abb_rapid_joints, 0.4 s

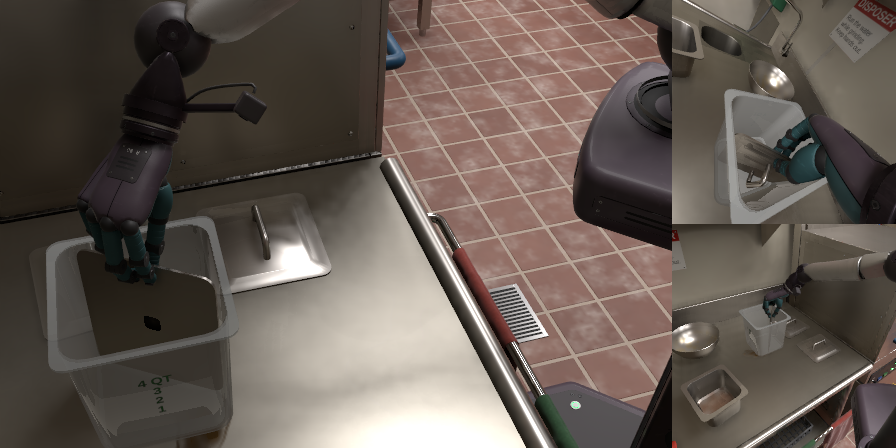R joints -17 62 45 62 -3 42 -62, 501 505 175, -1 10 -99, -12 99 10, 3, tips 15 36 124, 24 53 126, 7 55 126, -10 41 61, -21 41 55. Torso joints 810. Camera 36 931 784, 36 -65 -68, -87 -48 0
MoveAbsJ [-17.0,62.5,45.3,61.7,-2.6,41.8,-61.5], vmax, fine, tool0;
g_MoveTo 2.8;
Set_thumb [15.1,36.0,124.5];
Set_index [24.2,53.1,125.8];
Set_middle [7.0,54.6,125.8];
Set_ring [-9.7,41.1,60.6];
Set_little [-21.0,40.6,54.8];
Set_torso [809.8];

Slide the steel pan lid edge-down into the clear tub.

MoveAbsJ [-17.1,62.6,45.2,61.6,-2.7,41.8,-61.5], vmax, fine, tool0;
g_MoveTo 23.6;
Set_thumb [14.9,23.9,124.4];
Set_index [24.2,68.4,125.9];
Set_middle [7.0,68.9,125.0];
Set_ring [-9.7,41.1,61.9];
Set_little [-21.0,39.6,55.8];
